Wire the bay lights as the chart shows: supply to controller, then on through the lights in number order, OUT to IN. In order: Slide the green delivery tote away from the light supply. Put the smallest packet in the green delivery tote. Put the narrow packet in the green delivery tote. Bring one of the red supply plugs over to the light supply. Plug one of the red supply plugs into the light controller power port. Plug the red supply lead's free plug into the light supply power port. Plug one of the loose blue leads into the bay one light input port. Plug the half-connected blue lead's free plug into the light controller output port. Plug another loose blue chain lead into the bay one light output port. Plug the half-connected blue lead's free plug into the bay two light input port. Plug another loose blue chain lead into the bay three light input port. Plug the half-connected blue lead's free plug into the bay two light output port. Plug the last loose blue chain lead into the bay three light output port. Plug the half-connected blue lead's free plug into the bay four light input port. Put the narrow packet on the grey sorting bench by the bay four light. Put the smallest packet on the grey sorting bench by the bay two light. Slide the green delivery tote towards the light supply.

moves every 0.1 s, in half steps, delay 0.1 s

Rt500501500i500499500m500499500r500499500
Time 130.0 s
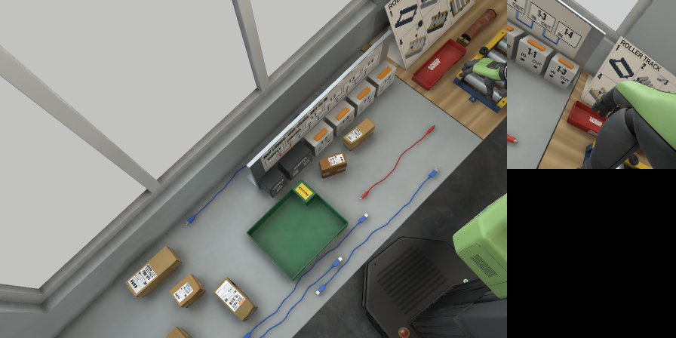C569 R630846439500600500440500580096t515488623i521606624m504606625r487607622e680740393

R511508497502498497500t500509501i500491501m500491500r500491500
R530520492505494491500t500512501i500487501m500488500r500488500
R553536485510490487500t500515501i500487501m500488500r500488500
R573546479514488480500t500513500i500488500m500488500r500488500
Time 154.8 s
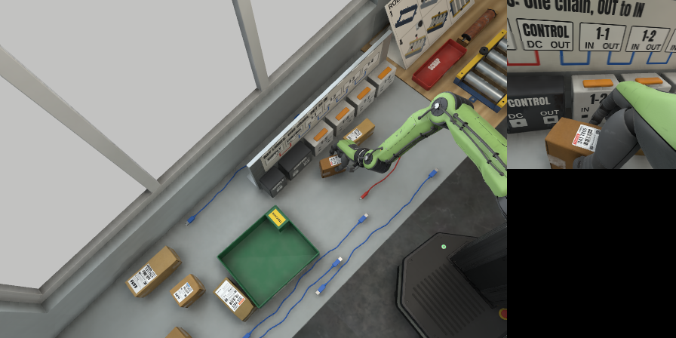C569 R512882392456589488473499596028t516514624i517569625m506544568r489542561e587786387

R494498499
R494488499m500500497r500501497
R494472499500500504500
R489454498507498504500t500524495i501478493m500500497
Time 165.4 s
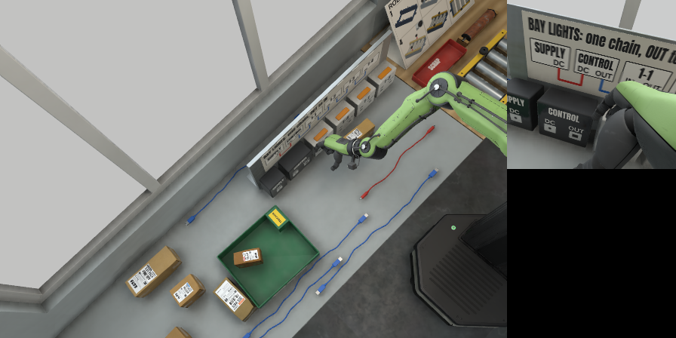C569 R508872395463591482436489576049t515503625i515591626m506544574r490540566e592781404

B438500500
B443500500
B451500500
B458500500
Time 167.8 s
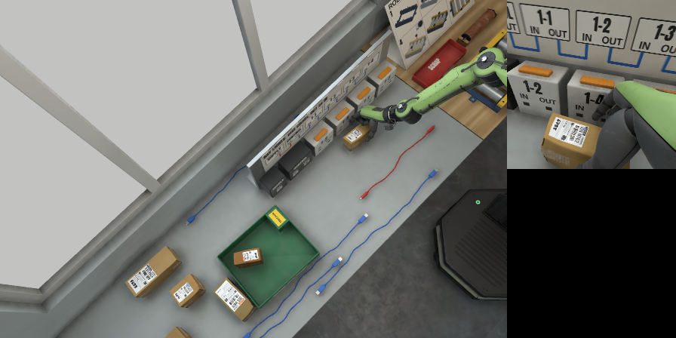C569 R537886422464589471438500578049t515503625i515591626m506544574r490540566e625796424

hold
Rt500504500i500496500
hold
Ri500496500
Rt500503500i500496500
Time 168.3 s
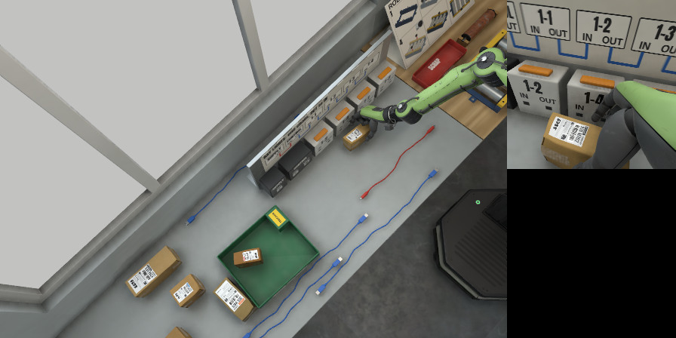C569 R537886422464589472438500578044t515506625i515587626m506544574r490540566e625796424

Rt500503500i500496500
Rt500503500i500496500
Rt500503500i500496500
Rt500503500i500496500
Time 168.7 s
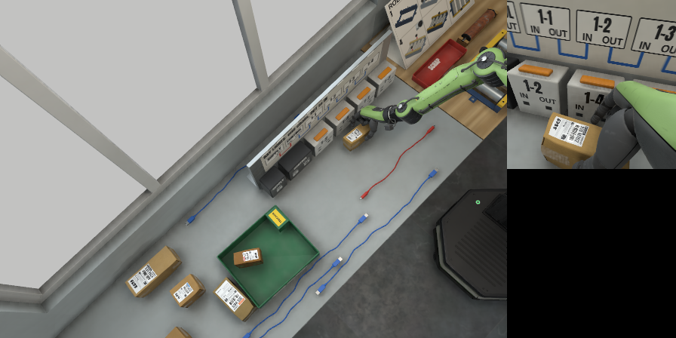C569 R537886422464589472438500578038t515510625i515582626m506544574r490540566e625796424

Rt500503500i500495500
Rt500503500i500495500
Rt500504500i500495500
Rt500504500i500494500
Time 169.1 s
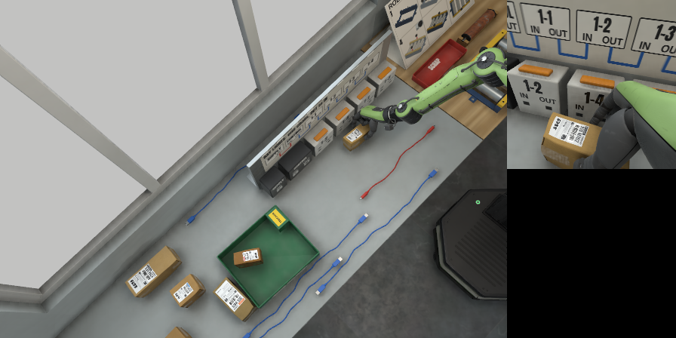C569 R537886422464589472438500578032t515513625i515576626m506544574r490540566e625796424

Rt500499500i500494500
Ri500494500
Rt501510499i501491498m500500499r500500499
Rt501521497i502482495m500500497r500500497
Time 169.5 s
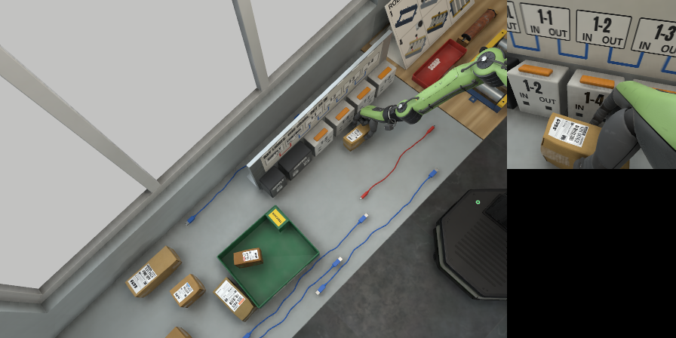C569 R537886422464589472438500578029t515513625i515571626m506544573r490540565e625796424

Rt502528494i503475492
Rm500500497r500500497
R500496500t502529494i504475492m500500497r500500497
R500484500t501528494i504475492m500500497
R496468500m500500497r500500497
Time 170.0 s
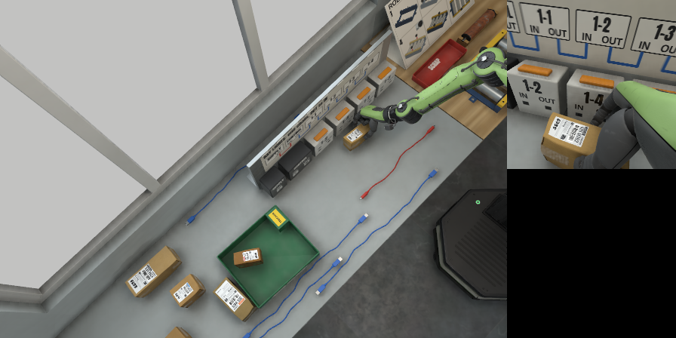C569 R538886422464589471438500578027t515515624i516570625m506544569r489541562e624794425

R494454499501500503500t501521496i501482495m500500497r500501497
R484442492504498505500t502520496m500500497
R465432481509496508500t502523496i502479494m500500497r500501497
R452432464511496509500t503525495i504477493m500500497
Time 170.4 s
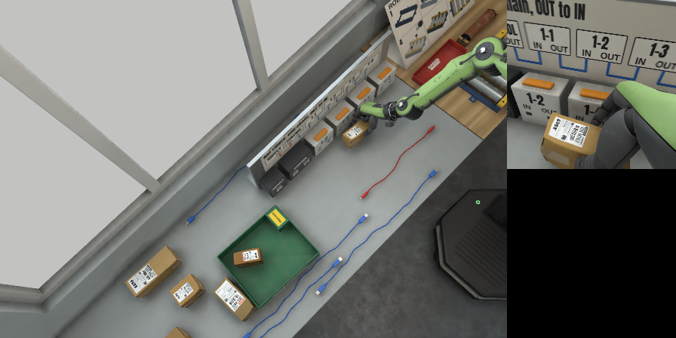C569 R535876421462588473437497578027t515515624i514570625m506544565r489542559e619784429

R452444444510498511500t502528494i504475492m500501498r500501498
R463464425506502510500
R479484411501506505500r500501499
R492494409499508502500
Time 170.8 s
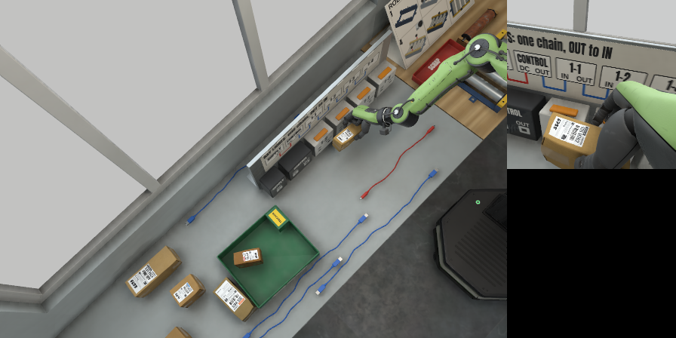C569 R526867409456587478438488577027t515515624i514570625m506545563r489543556e617787425

R497496415498508499500
R501496433498506499500
R501498452499504497500
R503498472
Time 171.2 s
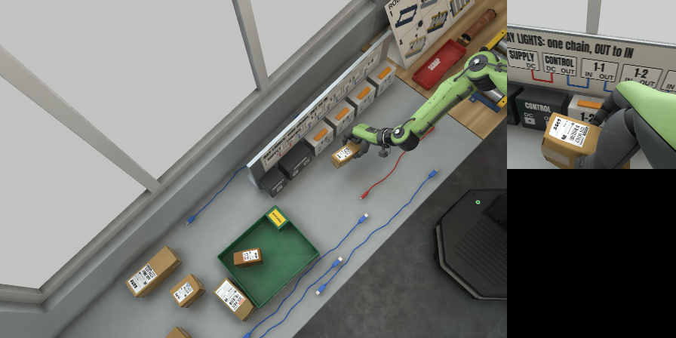C569 R525866393456587480442489581028t515515624i514570625m506545563r489543556e618797419

R503498488
hold
hold
B503500501
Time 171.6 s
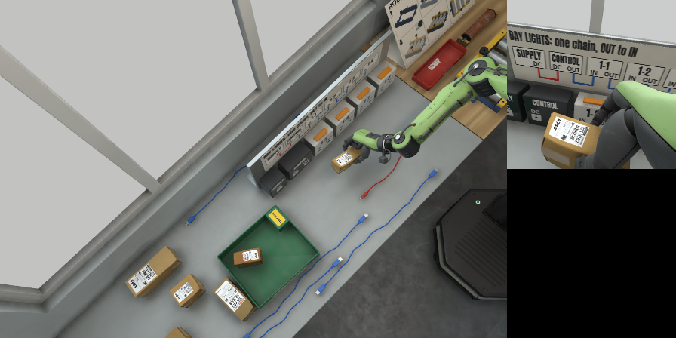C569 R525866391456588480442489581028t515515624i514570625m506545563r489543556e618798418

B511500503
B522500505
B534500508
B546500511
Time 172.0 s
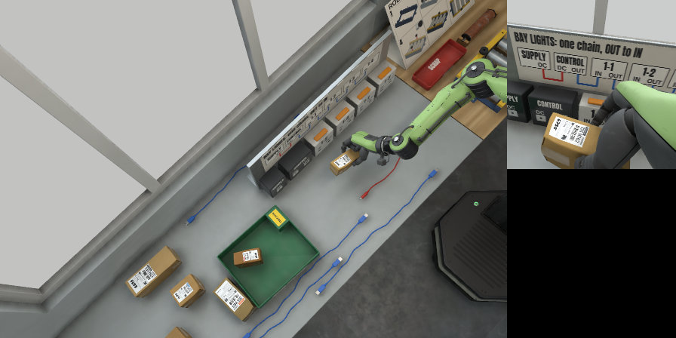C569 R521866386456587479441489580028t515515624i514570625m506545563r489543556e611798412

B555501513
B562501515
B567501515
B570501515
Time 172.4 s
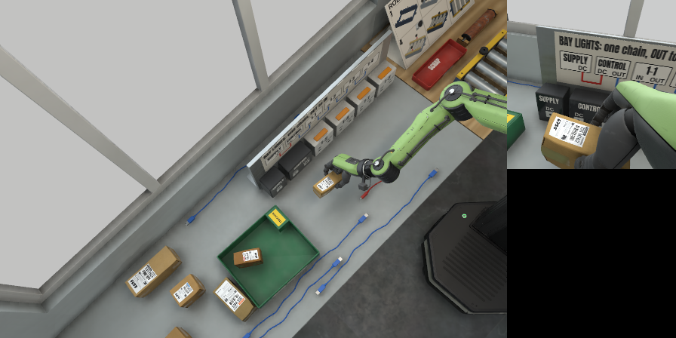C569 R502866363457587478438489578028t515515624i514570625m506545563r489543556e591798391

B570501516
B567501516
B562501514
B556501513
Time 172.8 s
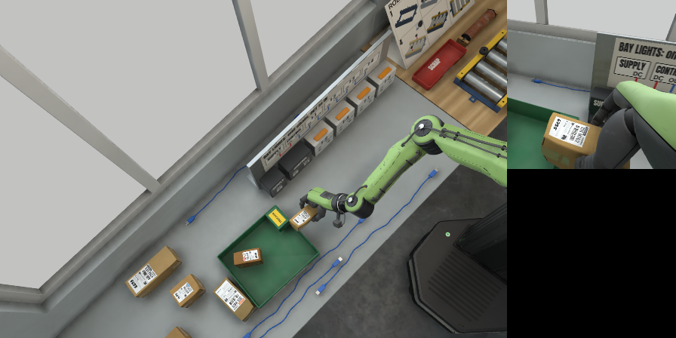C569 R481866334458588476435489575028t515515624i514570625m506545563r489543556e569798367

B548501510
B537500508
B525500505
B512500503
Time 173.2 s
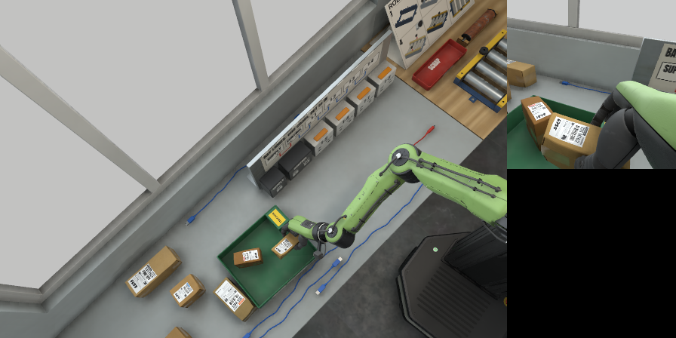C569 R468866315459588475433489573028t515515624i514570625m506545563r489543556e556798352

hold
hold
hold
hold
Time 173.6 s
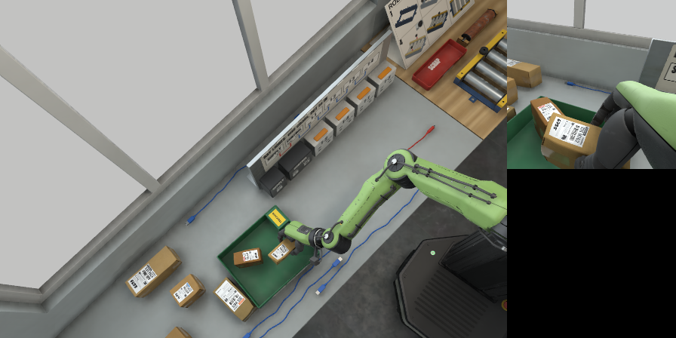C569 R468866313459587475432489573028t515515624i514570625m506545563r489543556e556798352

hold
hold
hold
R502518497497502498500
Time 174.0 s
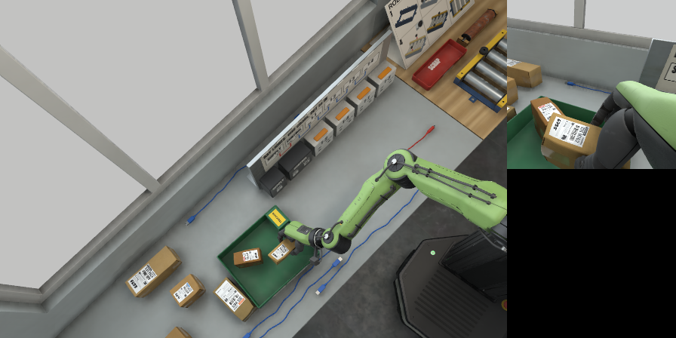C569 R467866313459588475432489573028t515515624i514570625m506545563r489543556e556798352

R500538493494506494500
R501556491491508492500
R500558493493508491500
R502552497495508492500
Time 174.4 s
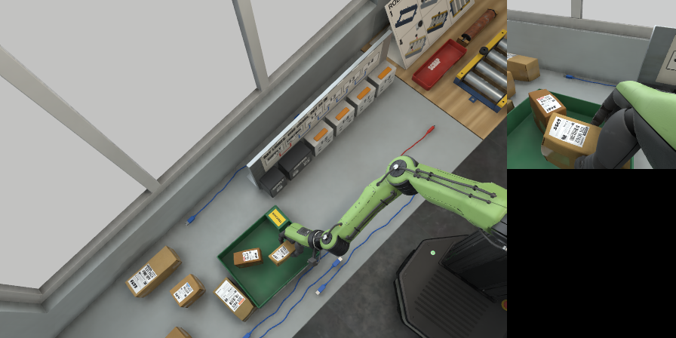C569 R467875312461588472435496576028t515515624i514570625m506545563r489543556e558806345

R501540498497506493500
R500530500499502495500
R500522500
R500514500499500497500
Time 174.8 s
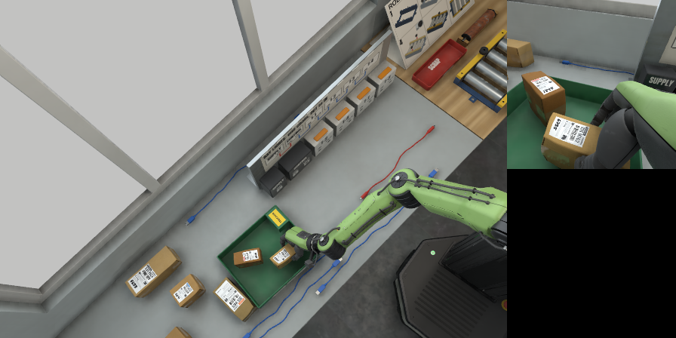C569 R467883311465589472437500578028t515515624i514570625m506545563r489543556e559810339

R502512501
R502508501501500498500
Rt501528494
hold
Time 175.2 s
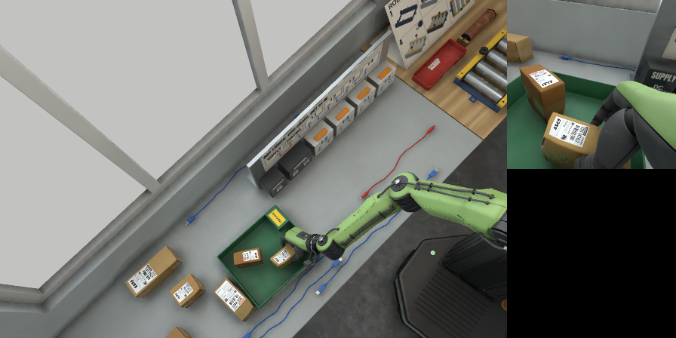C569 R467885311466590472437500578028t515515624i514570625m506545563r489543556e559811338

R500500500
R500502500t500521496i503481495
Rt500507499i501493499
Rt500499500i500501500
Rt500498500i500502500
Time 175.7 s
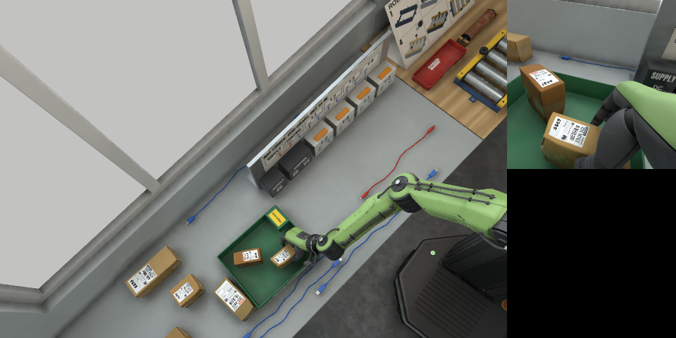C569 R467885311466590472437500578030t515513624i514571625m506545563r489543556e559811338

Rt500497500i500503500
Rt500497500i500504500
Rt500490500i500514500m500499505r500498505
Rt500489500i500517500m500498507
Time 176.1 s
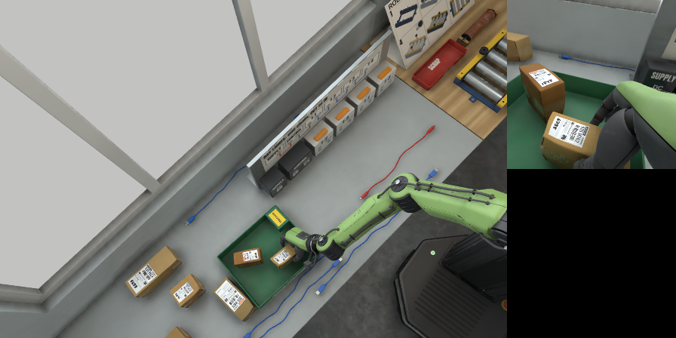C569 R468885311466590472437500578038t515508624i514578626m506544564r489542557e559811338

Rt501494500m500499507r501498509
Ri501505500m500500506r501500507
Rt500501500r500501508
Rr500500507
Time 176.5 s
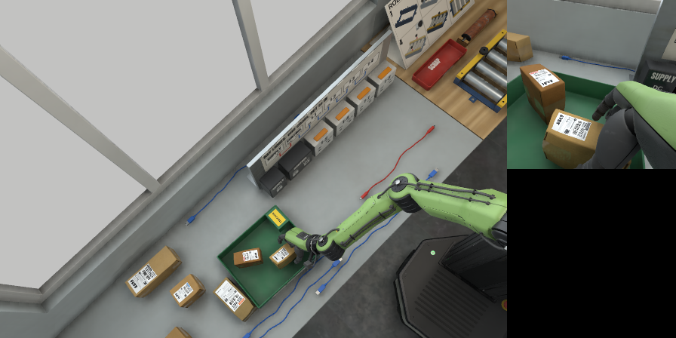C569 R468885311466590472437500578050t515502624i515591626m506543573r490541566e559811338

R500498500m500500501
R500482500498502503500
R499464502498502508500
R502458501498500508500r500500496
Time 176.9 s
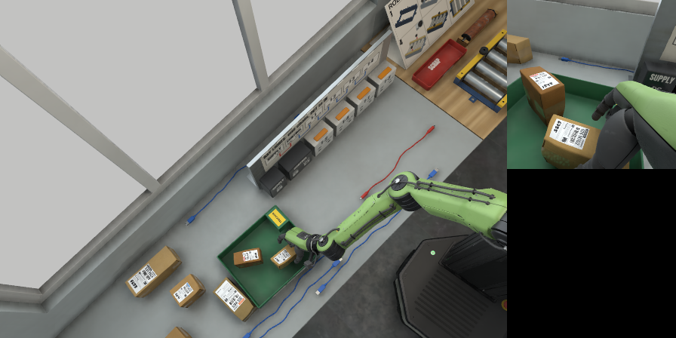C569 R467882312464589472438499578050t515502624i515591626m506543574r490540571e558810341

R503464499499500506500r500500495
R501478498498500503500
R500492500499500502500
hold
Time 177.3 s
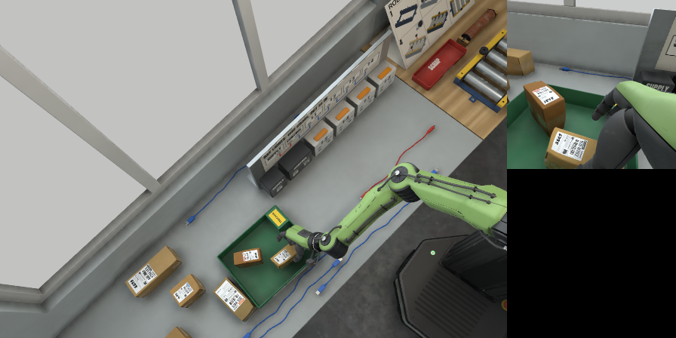C569 R468877312461587471438498578050t515502624i515591626m506543574r490540566e558807344

hold
R501486498501500503500
R501470498502500504500
R501460498503500507500
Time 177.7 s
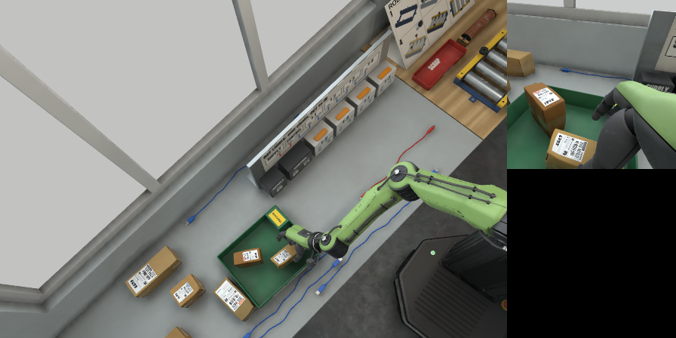C569 R467874311460587472438497578050t515502624i515591626m506543574r490540566e558805346

R501460498503500507500
R501466498
R500474500502500504500
hold
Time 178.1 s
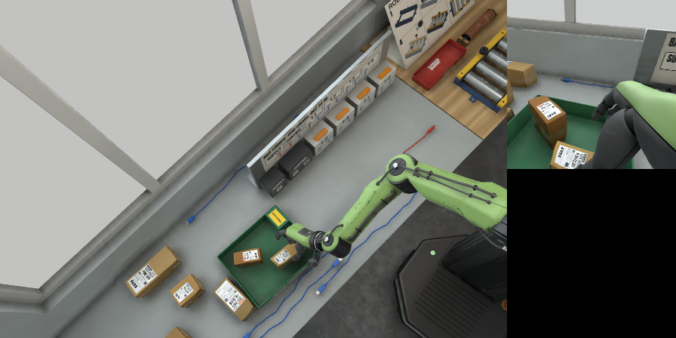C569 R468867311457586473438493578050t515502624i515591626m506543574r490540566e556801349

R500496500
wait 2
Ri500501500
Rt500497500i500505500
Rt500491500i500510499
Rt500488499i500512498
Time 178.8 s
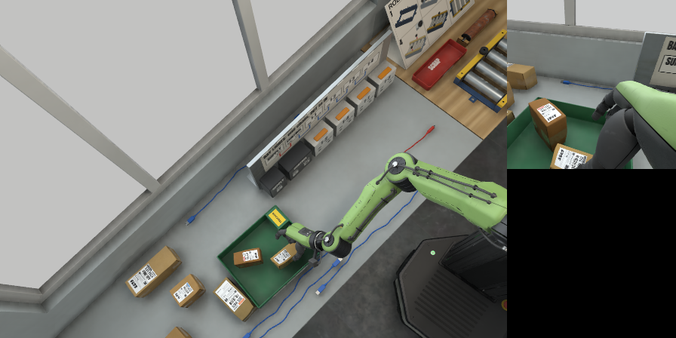C569 R467866311457586474438493578053t515500624i515594626m506543574r490540566e556800350

Rt500489498i500509498
hold
hold
hold
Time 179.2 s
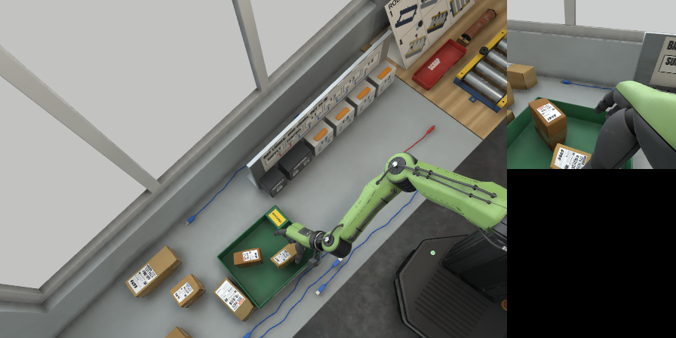C569 R467866311457586474438493578072t515488623i515605624m506543574r490540566e556800350

hold
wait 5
R519496504t500509502i500493502
R540494510503500499500t500516502i500483499
R564490517504500498500t500516498i500483496
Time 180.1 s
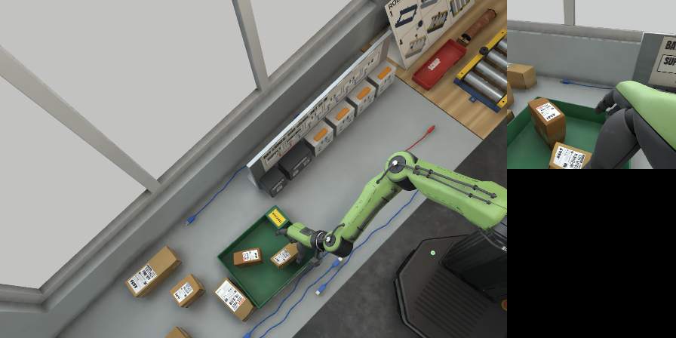C569 R471866312457586474438492578059t515496624i515596625m506543574r490540566e557798352

R577488520507500497500t500512494i500487490
R585488521507500497500t501510487i501488485
R584488520506500494500t501510485i501489488
R577490516506500494500t501512489i501490494
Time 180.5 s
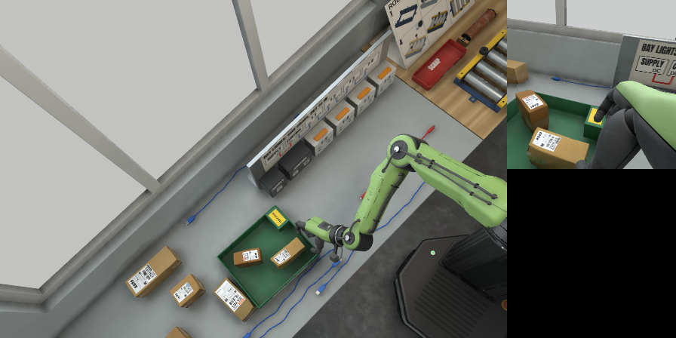C569 R488863317459588478438491578032t516513612i516576609m506543574r490540566e557786361

R565492513506500494500t501512494i501491498
R549494511505500496500t501510498i501495500
R535496507t501508499i501495500
R520498502501500498500t500500499i501496498r500500499
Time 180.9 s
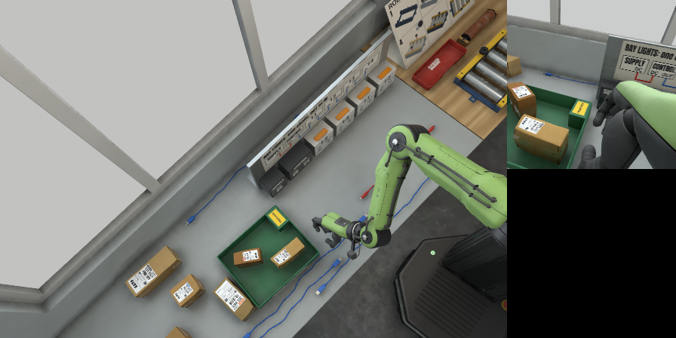C569 R498861319461590480438490578015t517526606i517568608m506543574r490540566e556779364

Rt500496500i500498500r500500499
Rt500500501r499500500
R500502500r500500501
Rt501504500
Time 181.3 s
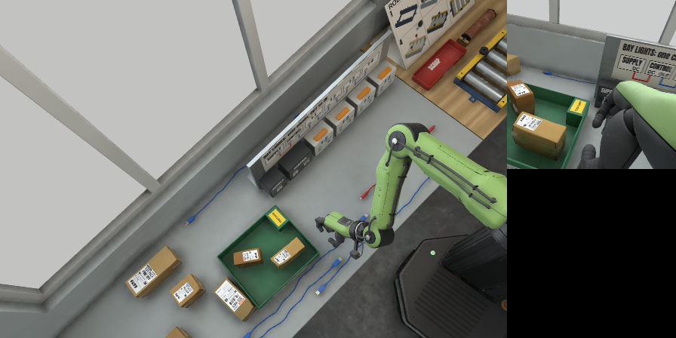C569 R499861319461590480438490578014t517526607i517566608m506543574r490540566e556779364

Rt500506497i501493497m500500499r500500499
Rt500503499i500497499m500501500r500500499 B493500500
Rt500500501i500501500m500500501r500499500 B482500500
Rt500498501r500500501 B468500499
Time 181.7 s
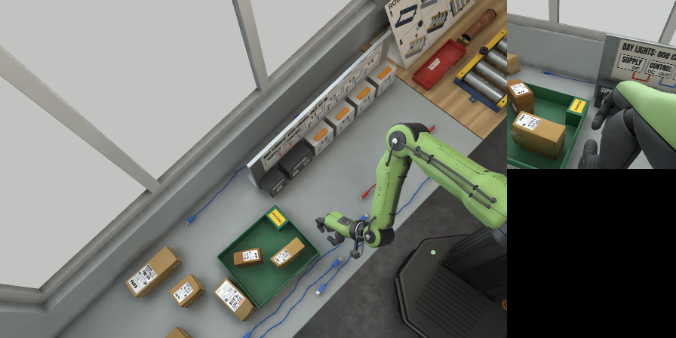C569 R500862321462590481438490577009t517530606i518563607m506544574r490540566e558779367

B456500499
Ri500501501 B446500499
B439500499
B434500499
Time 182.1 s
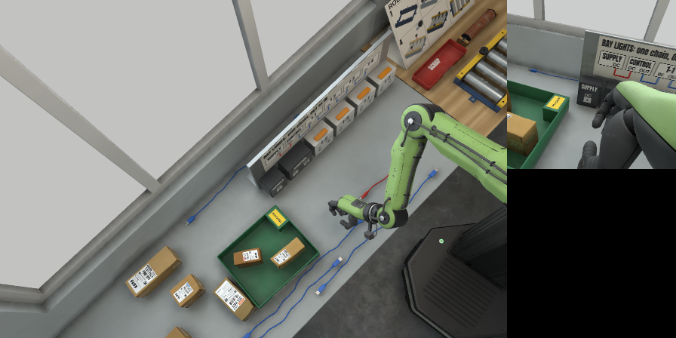C569 R514861338461590481438490578011t517528606i518566608m506543574r490540566e571779383

B433500499
B435500499
B440500499
B447500499
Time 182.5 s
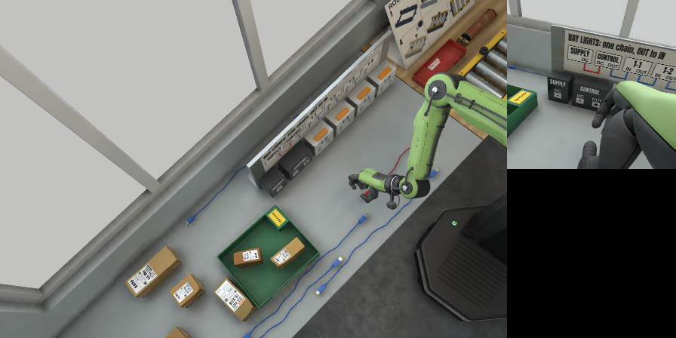C569 R532861359461590480438490578011t517528606i518566608m506543574r490540566e589779403

B457500499
B470500500
B483500500
hold
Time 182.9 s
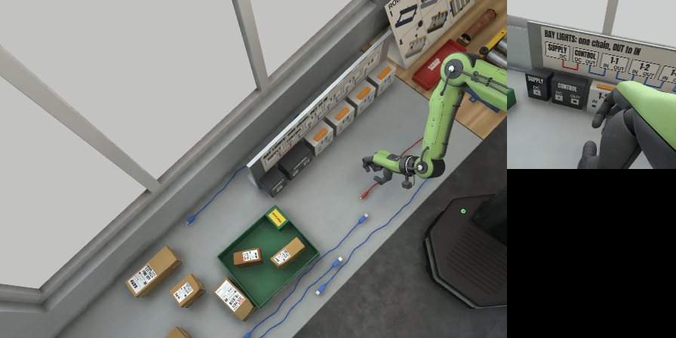C569 R541861370461590480438490578011t517528606i518566608m506543574r490540566e597779414

hold
hold
hold
hold
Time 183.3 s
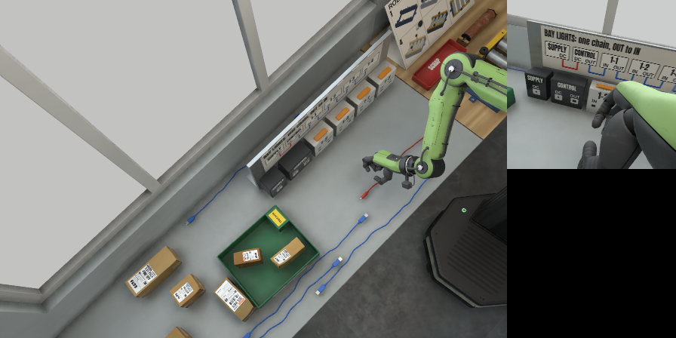C569 R540861369461590481438490578011t517528606i518566608m506543574r490540566e598779414

hold
R500506500e500506500
R499518497e500518500
R499534497e500534500
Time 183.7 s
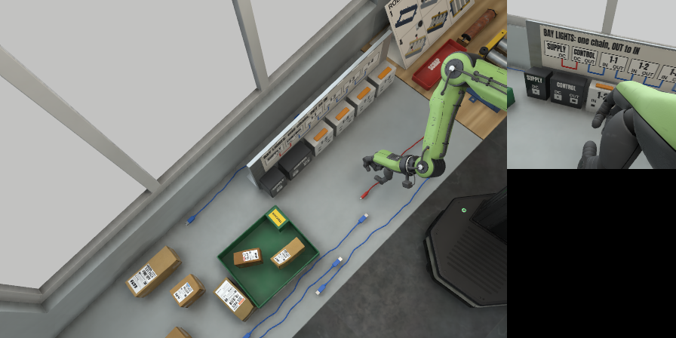C569 R540863369461590481438490578011t517528606i518566608m506543574r490540566e598780414

R500546500e502546501
R502556501e507558500
R500560500e512562500
R501552498e506554501
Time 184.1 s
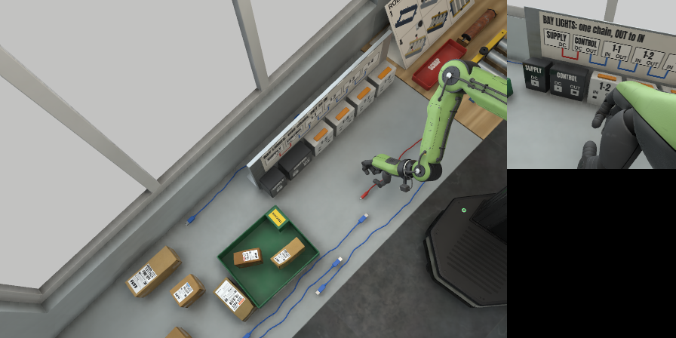C569 R540874369462590480438491578011t517528606i518566608m506543574r490540566e599792414

R501548498e502548501
R503550499e502548501
R502550501e502548501
R502548501e500546500
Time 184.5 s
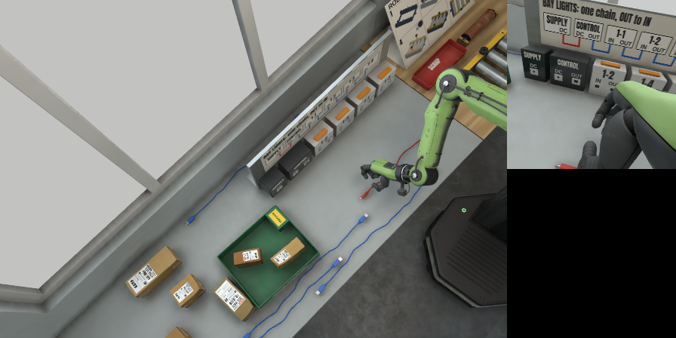C569 R540884369462591481438491578011t517528606i518566608m506543574r490540566e599802414

R500550500e502548501
R501550498e503550499
R501548498e500548500
R501544498e497542501
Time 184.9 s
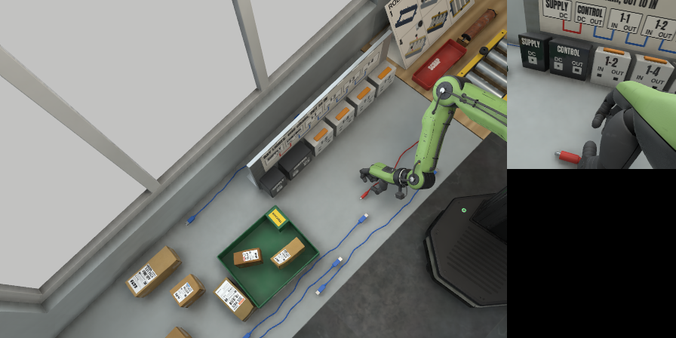C569 R540894369462590481438491578011t517528606i518566608m506543574r490540566e599812414

R500534500e489530498
R502522501e491518499
hold
R501502498
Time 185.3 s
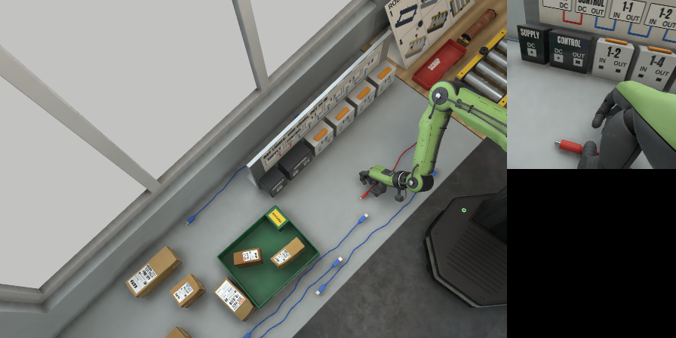C569 R540899369461590481438490578011t517528606i518566608m506543574r490540566e597816414

hold
hold
R495506492496496500500
R490512485490492497500
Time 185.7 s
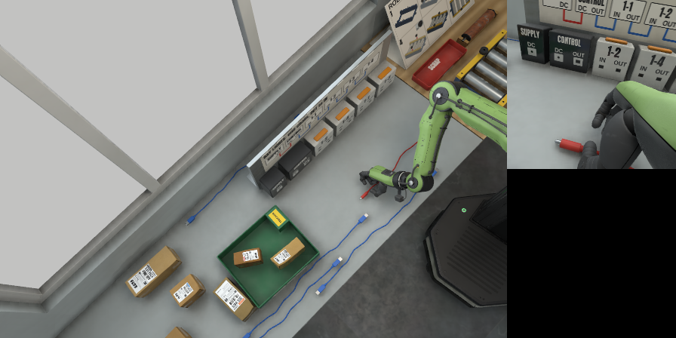C569 R540899368462590479437491577011t517528606i518566608m506543574r490540566e598816414

R488516481488492497500
R490518482488492497500
R492518486490494497500
R494516490495496497500
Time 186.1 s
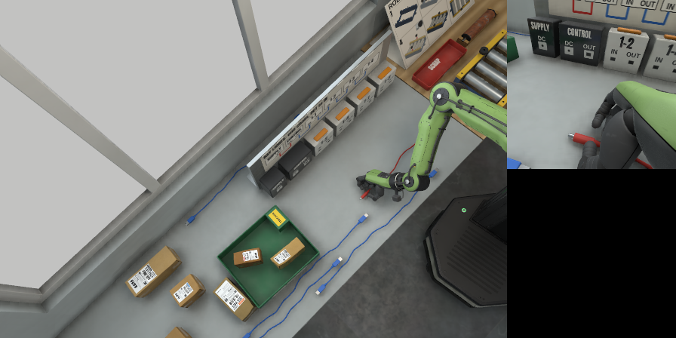C569 R538903365465589470433499574011t517528606i518566608m506543574r490540566e599819414

R496514491
R495510492
R498506496
hold
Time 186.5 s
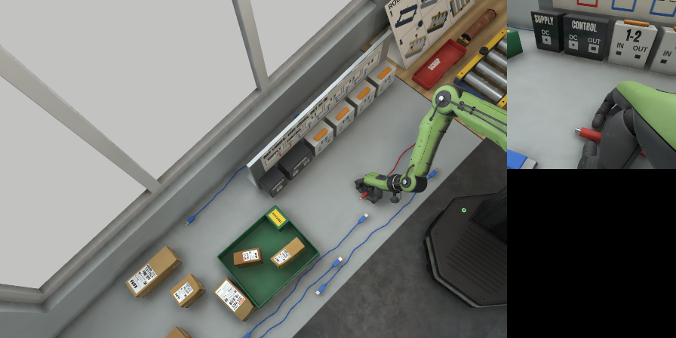C569 R537905363466589469433500574011t517528606i518566608m506543574r490540566e601823413

hold
Rt500505500i500495500
hold
R500502500i500495500
Ri501495500
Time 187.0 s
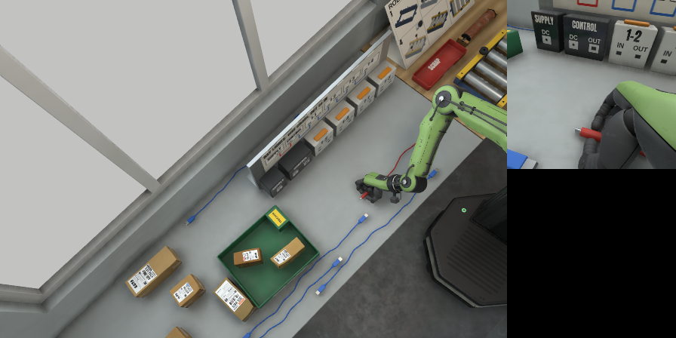C569 R537905363466589469433500574004t518533606i518561608m506543574r490540566e601823413

R500494500t500501500i501495500
R500480500498500503500t500502500i501495500
R493468500499504506500t500499500i500499500
R484460500501512510500t500502498i500497498m500500499r500500499
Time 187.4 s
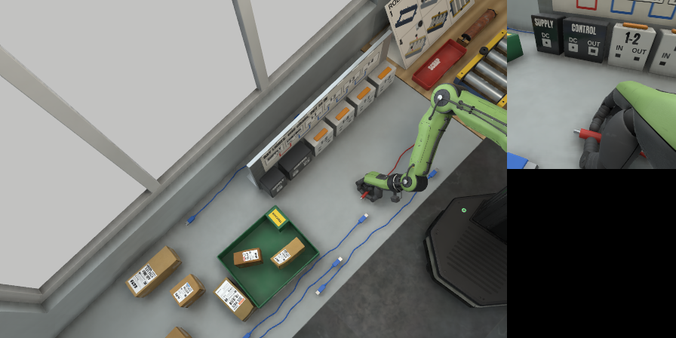C569 R537902363464588469433499574002t517533607i519557608m506543574r490540566e598818413

R472458500505522515500t501506496i501494496m500500497r500500497
R458454500506530517500t501509496i501493495
R449452504509534517500t501507497m500500497r500500497
R447450508507536516500t501509497i502492496m500500497r500500497
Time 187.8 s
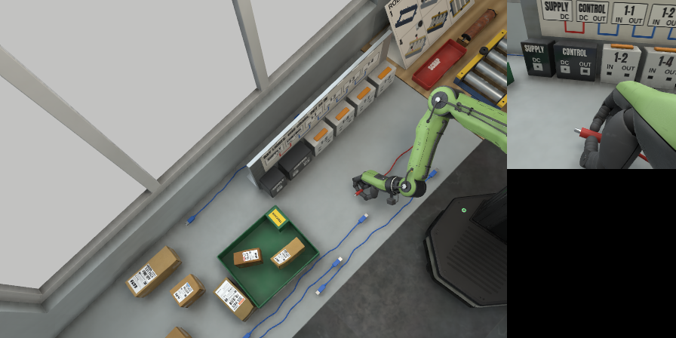C569 R529893364450584481449489585000t518535605i519556607m507543571r490540563e597824410

R450450510506536513500m500500497r500500497
R453452512506538510500m500500497r500500497
R456454516504540509500i501491495m500500497r500501497
R459458518502540508500
